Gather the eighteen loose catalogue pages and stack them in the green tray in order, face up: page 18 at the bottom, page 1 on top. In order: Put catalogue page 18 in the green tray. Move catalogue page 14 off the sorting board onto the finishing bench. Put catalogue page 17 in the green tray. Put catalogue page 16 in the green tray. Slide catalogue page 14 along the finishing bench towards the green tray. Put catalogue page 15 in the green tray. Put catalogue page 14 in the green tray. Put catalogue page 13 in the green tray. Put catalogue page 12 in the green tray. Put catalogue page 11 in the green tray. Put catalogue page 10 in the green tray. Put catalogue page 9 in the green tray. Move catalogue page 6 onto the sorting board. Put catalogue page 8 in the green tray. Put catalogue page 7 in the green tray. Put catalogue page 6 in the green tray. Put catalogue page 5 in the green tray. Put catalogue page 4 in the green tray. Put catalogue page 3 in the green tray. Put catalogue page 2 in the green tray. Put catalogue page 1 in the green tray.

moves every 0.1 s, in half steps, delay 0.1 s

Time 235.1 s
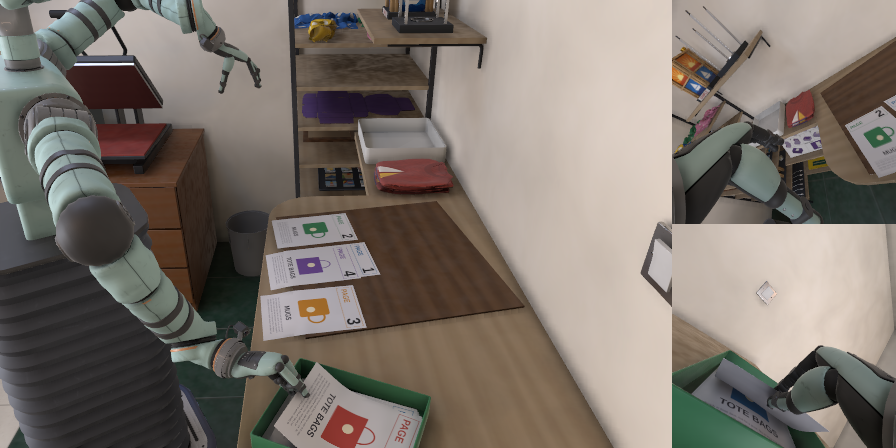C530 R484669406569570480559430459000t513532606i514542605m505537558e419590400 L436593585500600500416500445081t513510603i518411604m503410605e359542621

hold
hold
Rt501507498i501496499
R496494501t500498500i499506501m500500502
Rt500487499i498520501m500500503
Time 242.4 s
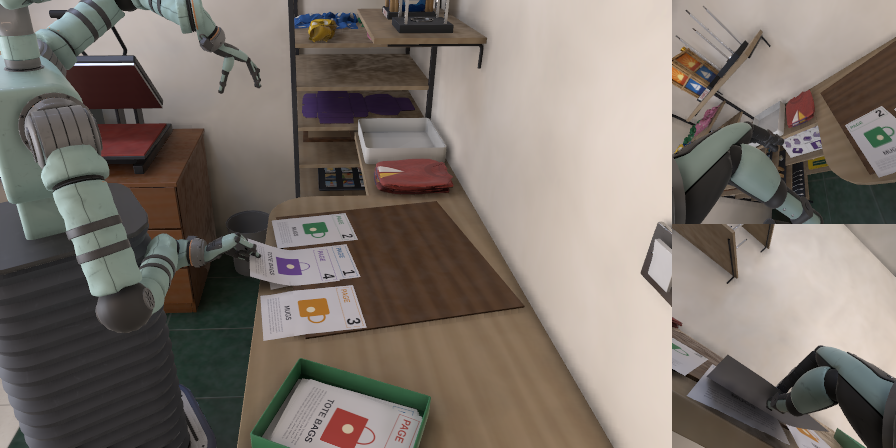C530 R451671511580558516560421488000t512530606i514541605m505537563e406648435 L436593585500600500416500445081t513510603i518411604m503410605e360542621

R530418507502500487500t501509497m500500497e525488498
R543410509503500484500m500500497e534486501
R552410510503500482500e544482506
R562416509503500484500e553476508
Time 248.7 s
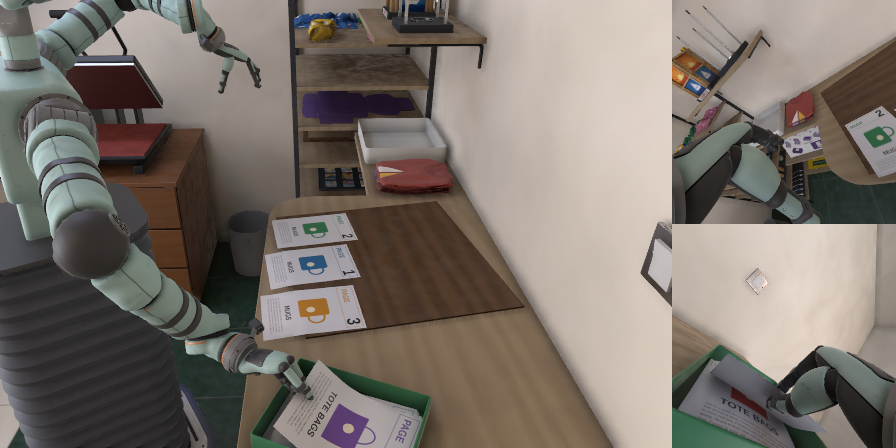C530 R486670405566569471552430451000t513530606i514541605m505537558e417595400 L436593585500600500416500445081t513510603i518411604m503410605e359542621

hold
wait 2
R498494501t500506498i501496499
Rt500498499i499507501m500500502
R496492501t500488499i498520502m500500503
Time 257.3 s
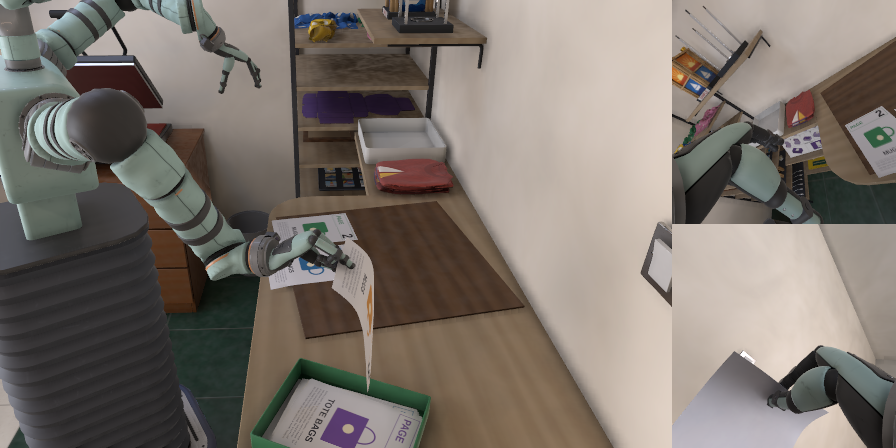C530 R502618420588545482538413468000t513532606i514543606m506537559e426557410 L436593585500600500416500445081t513510603i518411604m503410605e360542621

R529504404501516508500
R529512415
R523516431501504502500
R511512458
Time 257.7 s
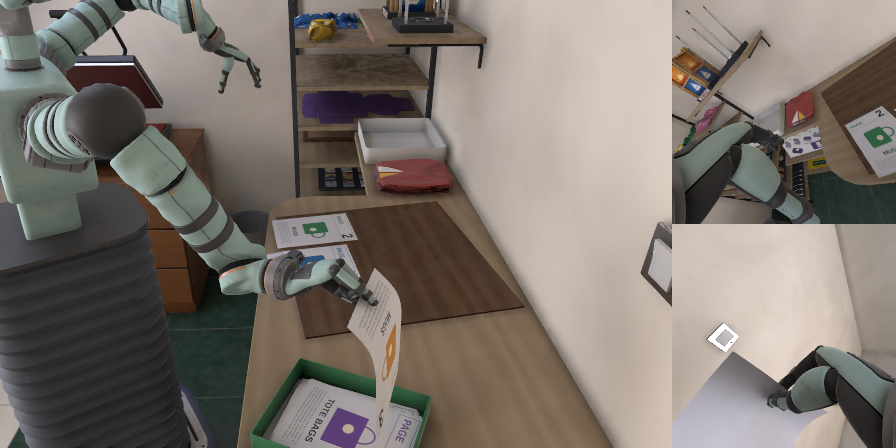C530 R510620399582550472538416463000t513532606i514543606m506537559e426558410 L436593585500600500416500445081t513510603i518411604m503410605e359542621

hold
hold
hold
hold
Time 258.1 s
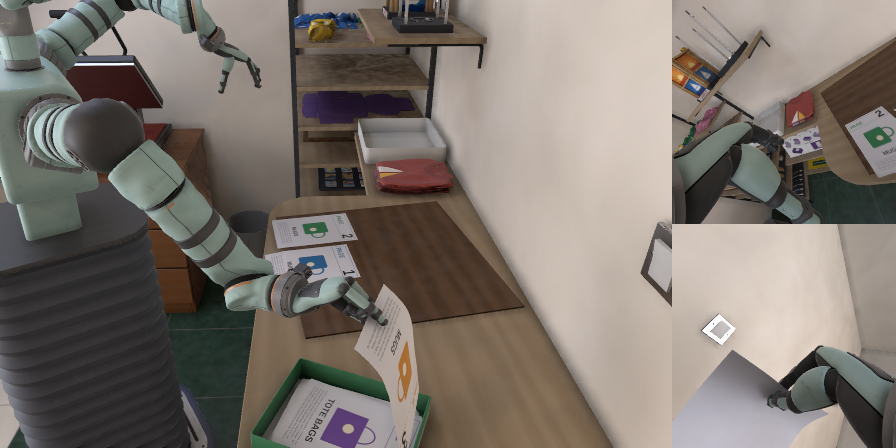C530 R512622394582550471538416462000t513532606i514543606m506537559e425560408 L436593585500600500416500445081t513510603i518411604m503410605e359542621

hold
hold
R497498499
hold
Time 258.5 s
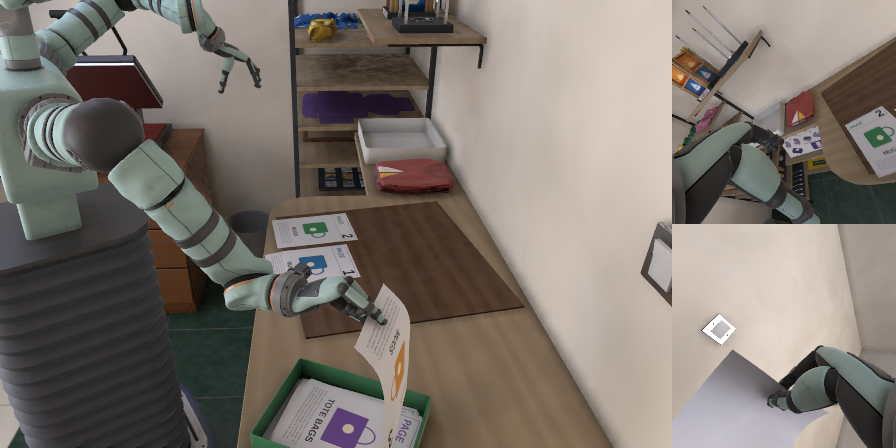C530 R512622394582550471538416462000t513532606i514543606m506537559e425560408 L436593585500600500416500445081t513510603i518411604m503410605e359542621

hold
hold
hold
hold
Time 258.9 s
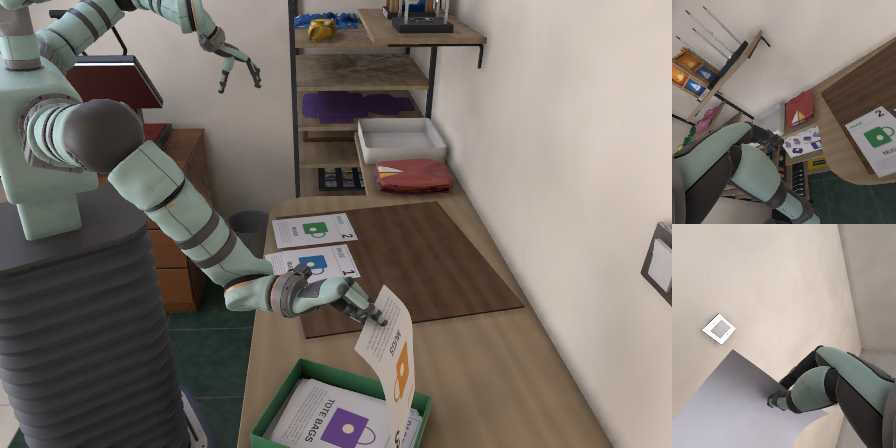C530 R512622394582550471538416462000t513532606i514543606m506537559e425561408 L436593585500600500416500445081t513510603i518411604m503410605e359542621

hold
hold
hold
hold
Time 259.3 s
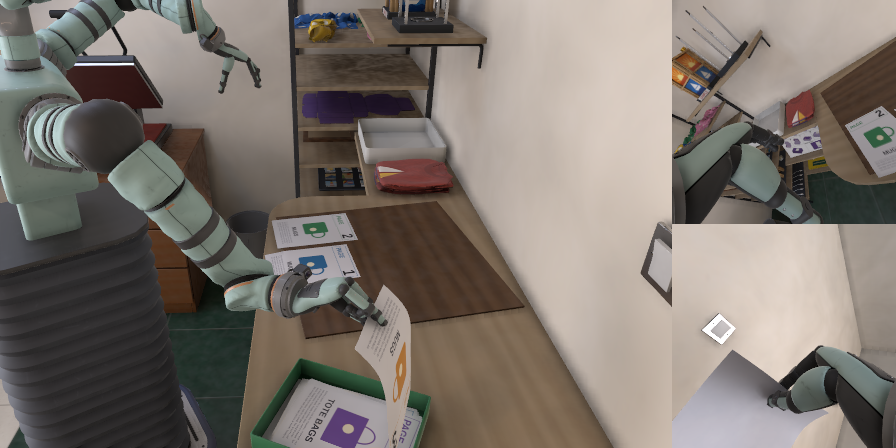C530 R512622394582550471538416462000t513532606i514543606m506537559e425561408 L436593585500600500416500445081t513510603i518411604m503410605e359542621

R482506508
R471522514
R478550509
R483574506
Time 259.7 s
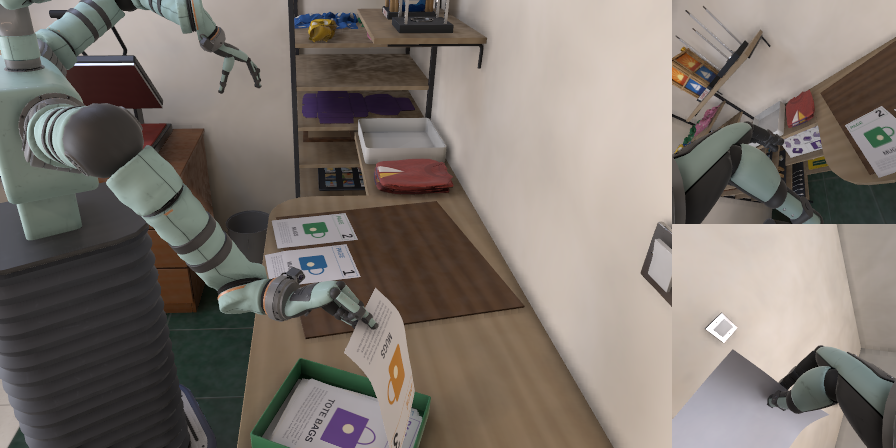C530 R508626396582550471538416462000t513533606i514543606m506537559e425562408 L436593585500600500416500445081t513510603i518411604m503410605e359542621

R460568513500502500500
R433548526500504500500
R420538533500504500500
R423542534501504502500
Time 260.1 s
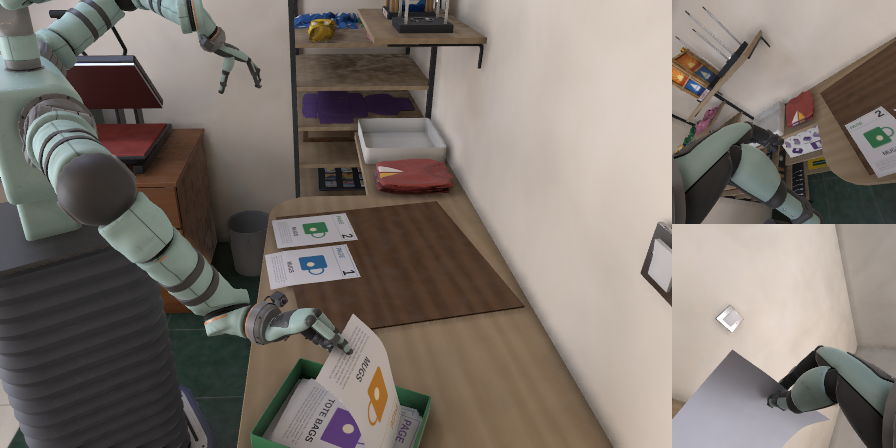C530 R498641400581550469538416461000t513533606i514543606m506537559e422575402 L436593585500600500416500445081t513510603i518411604m503410605e359542621

R435556528503504508500
R450570521506504513500
R470580512509504520500
R489582504510502524500
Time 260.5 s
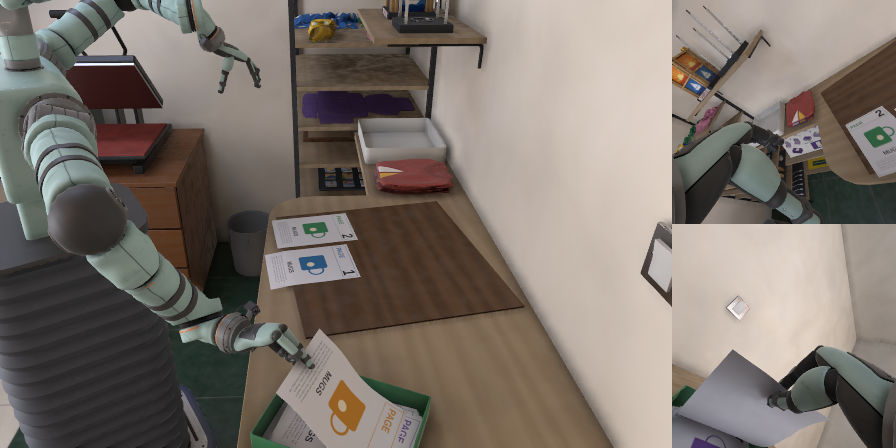C530 R485655405576557468542420457000t513533606i514543606m506537559e418585399 L436593585500600500416500445081t513510603i518411604m503410605e359542621

R498566501509500522500
R502544499508500516500e504520505
R500520500
R498502501
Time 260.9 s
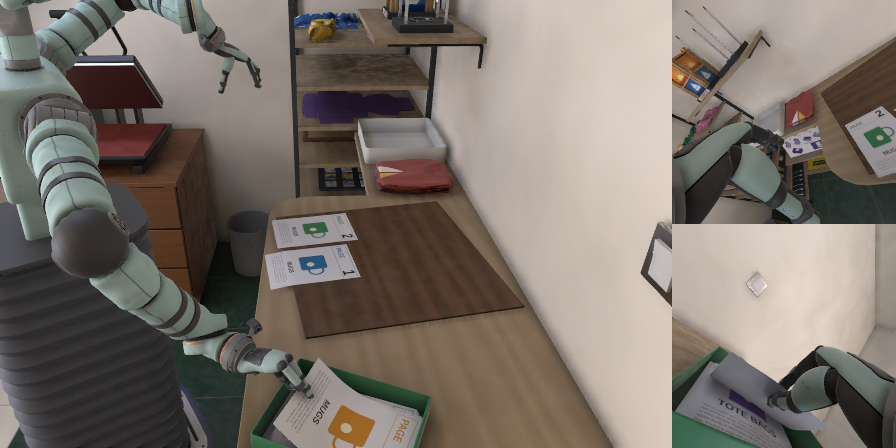C530 R485669405567569471553429452000t513533606i514544606m506537559e417594400 L436593585500600500416500445081t513510603i518411604m503410605e359542621

R496496501501500502500t500507498
hold
hold
hold
hold
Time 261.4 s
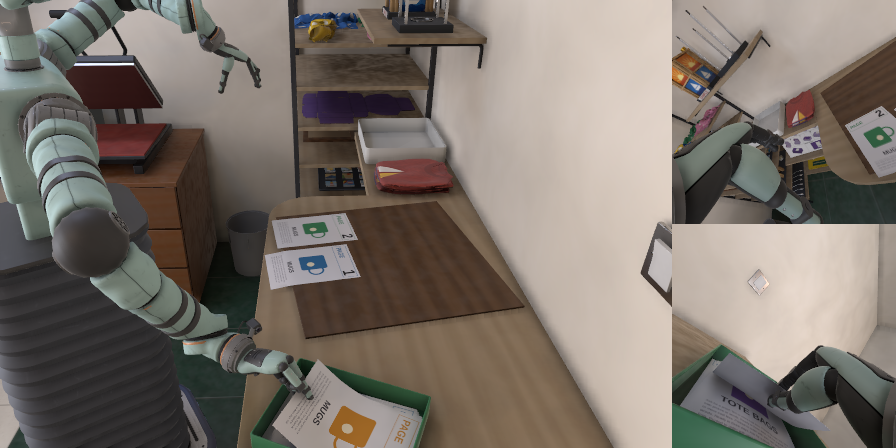C530 R485670405566570472553430452000t513533606i514544606m506537559e417594400 L436593585500600500416500445081t513510603i518411604m503410605e359542621

hold
R498494501
hold
R498496501
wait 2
Rt500505498i500496499
R498494501t500496499i499506500m500500501
R496492501t500486499i498518501m500500503
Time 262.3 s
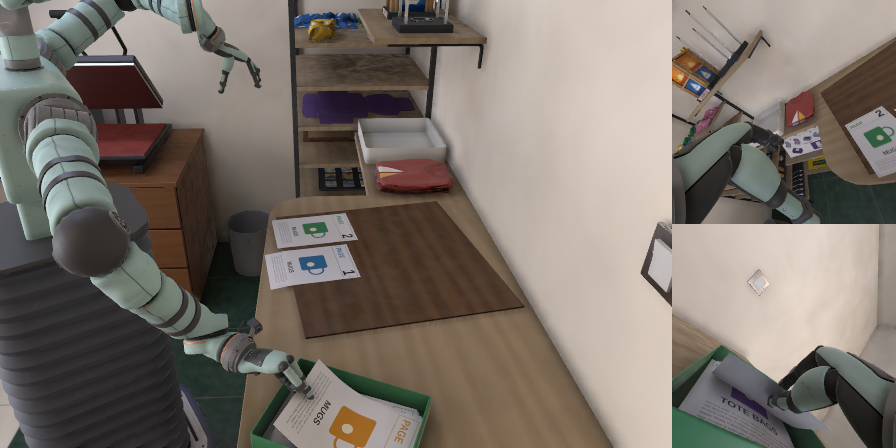C530 R485669405566570472553430452000t513533606i514544606m506537559e417594400 L436593585500600500416500445081t513510603i518411604m503410605e359542621

R491490503t500483499i499520500m500500504
R465484514i499516499
R439478531i500508499
R441476551i500503499
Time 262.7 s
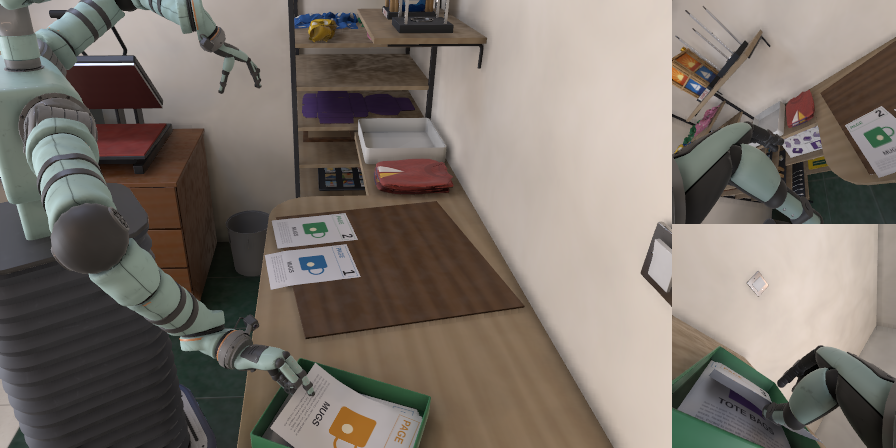C530 R482668406566570472553430452019t513518605i513561606m506537562e417591399 L436593585500600500416500445081t513510603i518411604m503410605e359542621

R458478569
R480484585499494498500
R497490600500486500500
R504494613500482500500
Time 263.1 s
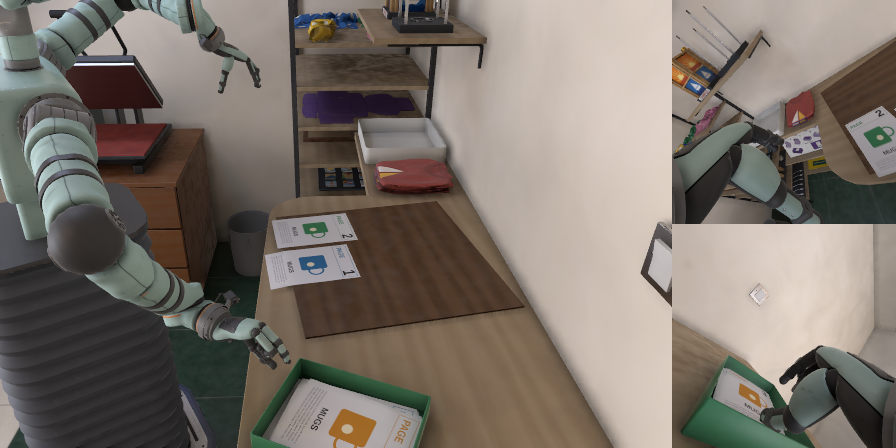C530 R473664421567570473554430453023t512515604i513564605m506537563e417594399 L436593585500600500416500445081t513510603i518411604m503410605e360542621

R505496623500480500500
R502496628502478499500
R502494628502478499500e513574538
R503494630500478500500e518574549
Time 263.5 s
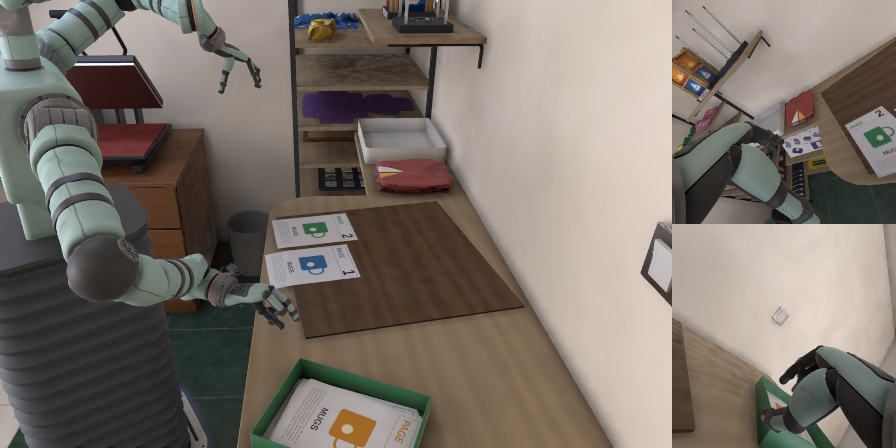C530 R474663448569570482560430461023t512515604i513564605m506537563e417609404 L436593585500600500416500445081t513510603i518411604m503410605e360542621

R506496631500478500500e519574557
R505496629502478499500e519568563
R503498630502478499500e521562569
R503500630500478500500e523554577
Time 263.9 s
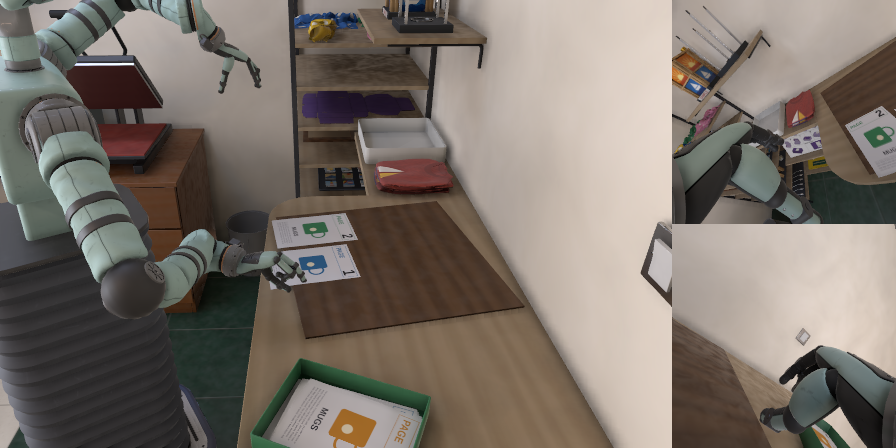C530 R476663476571570493566431470023t512515604i513564605m506537563e421625416 L436593585500600500416500445081t513510603i518411604m503410605e360542621

R505500629500478500500
R505504629500478500500
R502508628501478502500
R504510627501478502500
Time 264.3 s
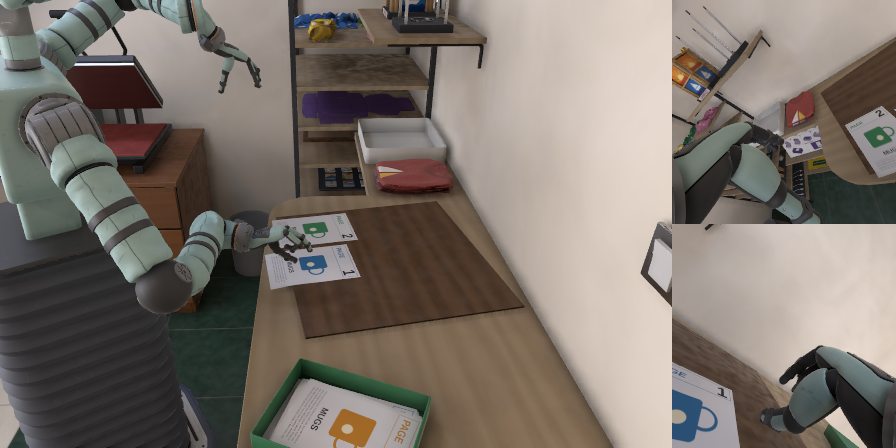C530 R478664509571570505570431482023t512515604i513564605m506537563e427638439 L436593585500600500416500445081t513510603i518411604m503410605e360542621

R504512627502478499500
R504516627502478499500e525508595
R504516625501478502500
R503516617501480502500
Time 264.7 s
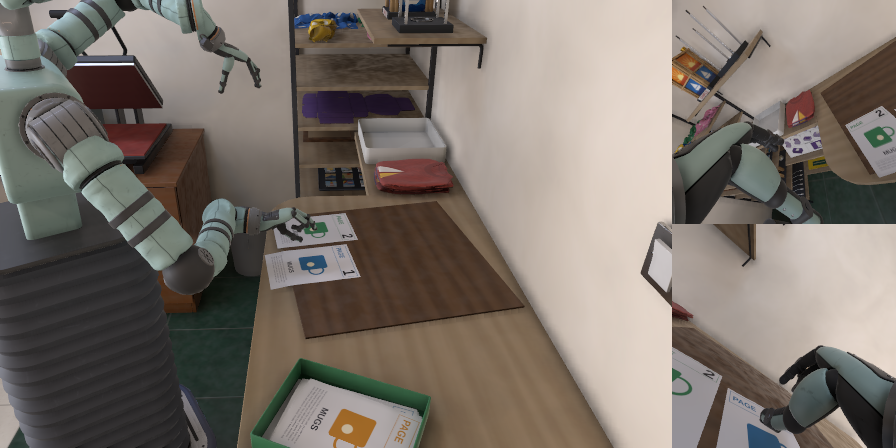C530 R479668537570570516572430493023t512515604i513564605m506537563e431641461 L436593585500600500416500445081t513510603i518411604m503410605e360542621

R502518602501482502500
R501518578501484502500
R501516552501488502500
R500518525
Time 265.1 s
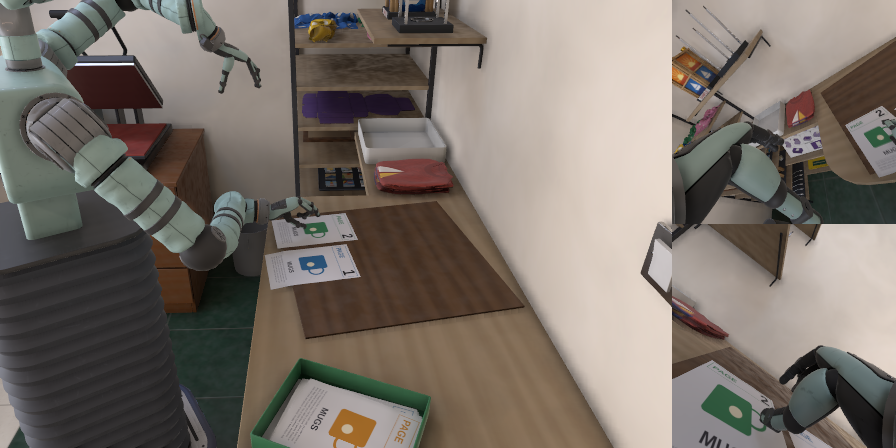C530 R480672556567571523572431501023t512515604i513564605m506537563e432641473 L436593585500600500416500445081t513510603i518411604m503410605e359542621

R499520504
R497514499
R493504498
R475500494
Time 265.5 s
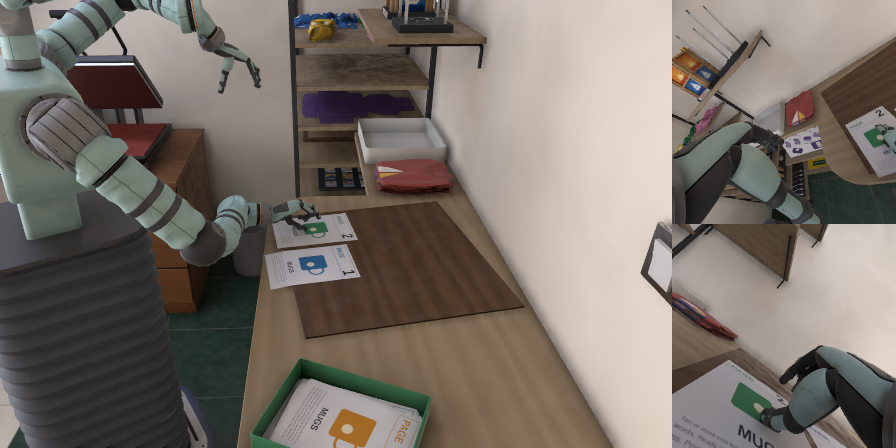C530 R480676560566571525573431503022t512515604i513564605m506537563e431641476 L436593585500600500416500445081t513510603i518411604m503410605e359542621

R454498490e488510489
R434498484e480516485
R425496483e473520482
R447482486e483514487
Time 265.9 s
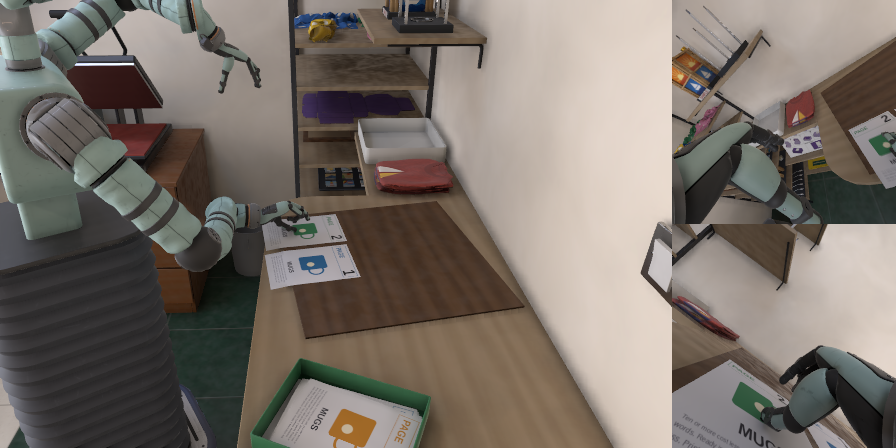C530 R468677557566571525573432503021t513516604i513564605m506537563e426645472 L436593585500600500416500445081t513510603i518411604m503410605e359542621

R470468493501502497500
R458478493503508491500
R431492489503516484500
R417496490506520479500
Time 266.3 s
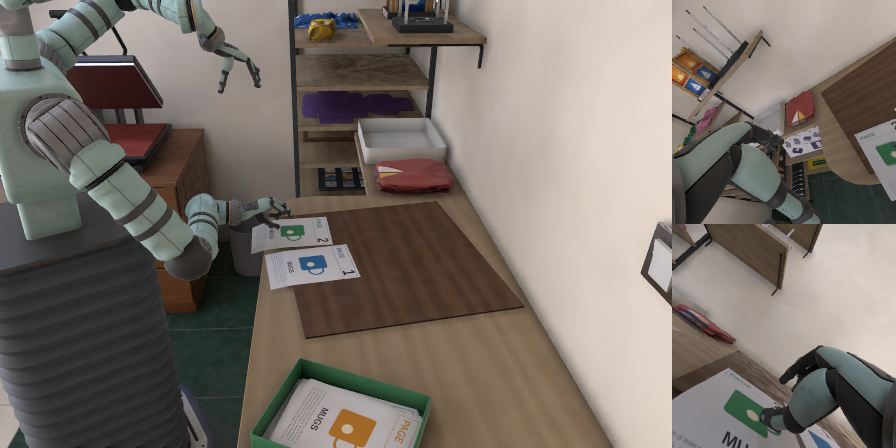C530 R458672555570568523570428499023t512515604i513564605m506537563e418650472 L436593585500600500416500445081t513510603i518411604m503410605e360542621

R417502490506518479500
R429522488503510489500
R450542489e465510508
R479552494e490500514
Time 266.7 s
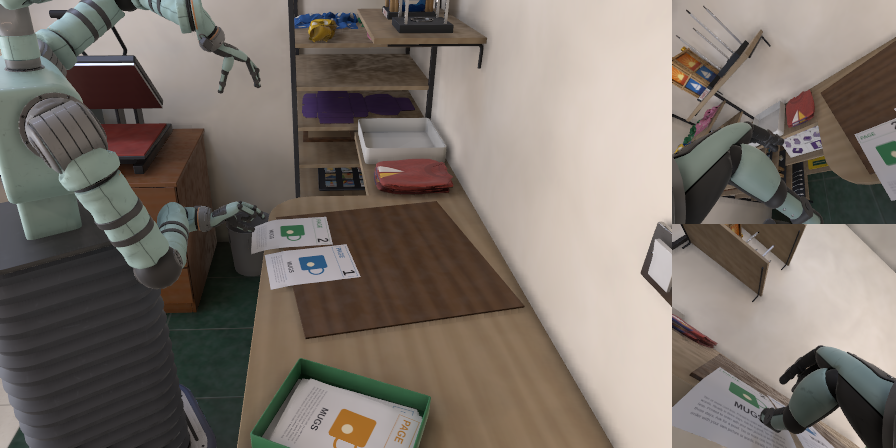C530 R443674553579559517561422490023t512515604i513564605m506537563e406655474 L436593585500600500416500445081t513510603i518411604m503410605e359542621

R508552499e506496519
R536530507500500500500e523490520
R550508511e533486518
R534498506
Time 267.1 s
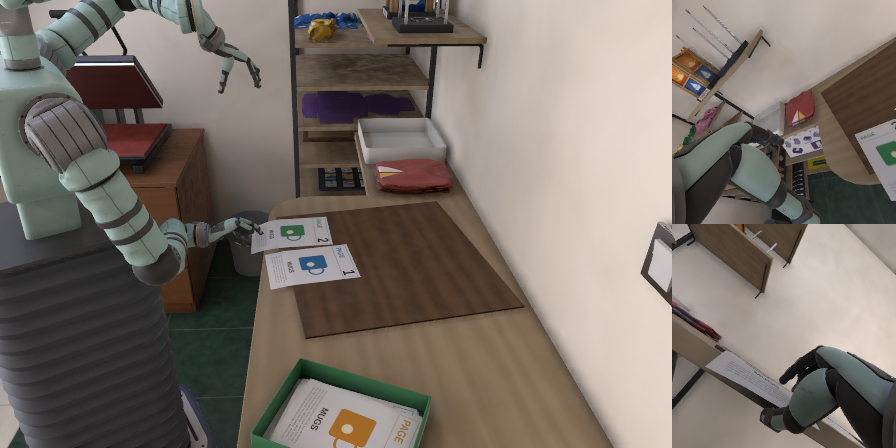C530 R444685553579558517560421490023t512515604i513564605m506537563e407654478 L436593585500600500416500445081t513510603i518411604m503410605e360542621

hold
hold
R497496499
R498496501500502500500t500503500i500498500
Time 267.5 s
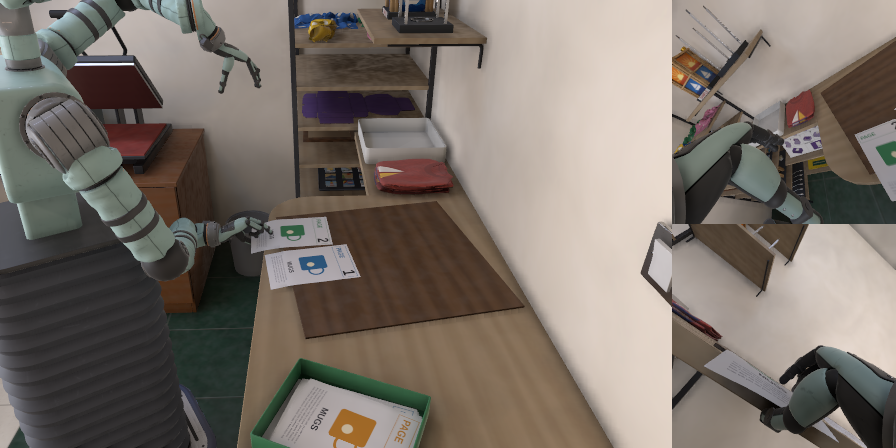C530 R449685554579559517561421490023t512515604i513564605m506537563e409653479 L436593585500600500416500445081t513510603i518411604m503410605e360542621

R499492504500510500500t500505500i500496500
R499488509500516500500i500496500
R494480506t500504500i500496500
R492472501t500504500i500496500
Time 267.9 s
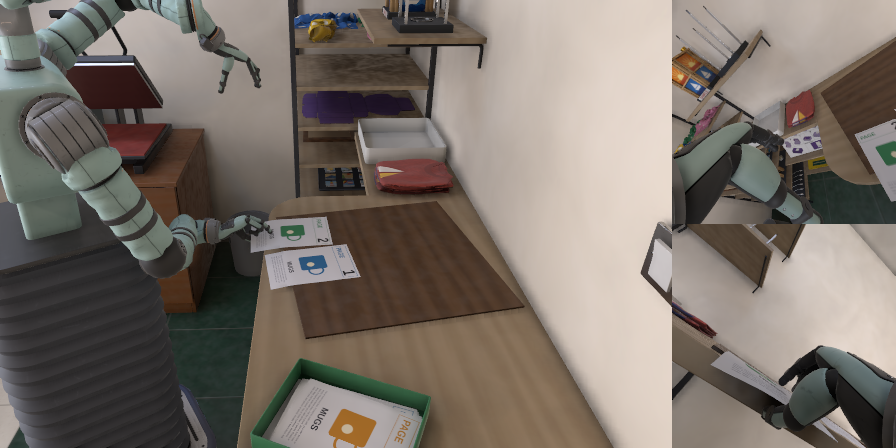C530 R449684555580559512560421486017t513519604i513561605m506537563e407653483 L436593585500600500416500445081t513510603i518411604m503410605e360542621

R492470496i500496500
R494474496t500503500i500496500
R495478497t500504500i500496500
R493480498i500496500
